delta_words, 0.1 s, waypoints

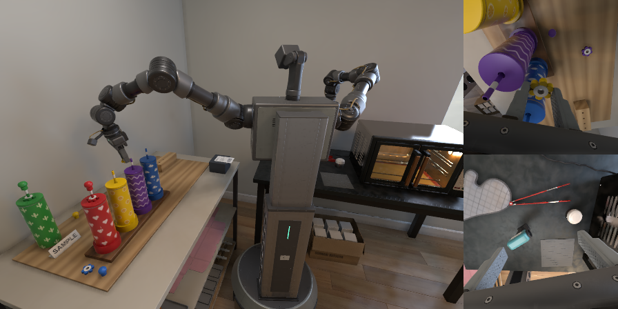R 676 418 1487, 0 100 0, 100 0 -3, 110. L -475 420 854, 15 98 15, -68 0 73, 34. Base. Camera 1532, 0 43 90, 100 0 0

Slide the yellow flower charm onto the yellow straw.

R right 0 L right 16 up 38 near 71 cw 13 close 4 B500500500
